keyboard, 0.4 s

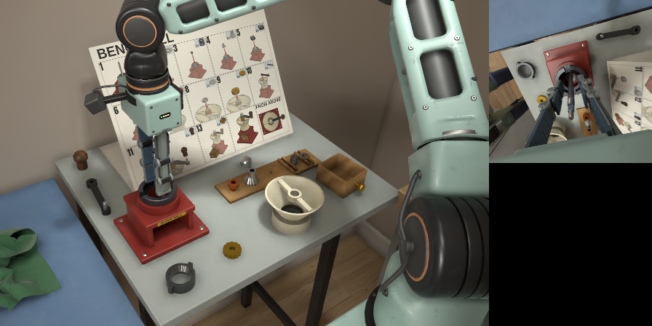R -128 549 649, 0 100 0, -60 0 80, 31. Base. Camera 679, 3 62 79, 100 -5 0

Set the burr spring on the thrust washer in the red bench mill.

> a1 r66 w1
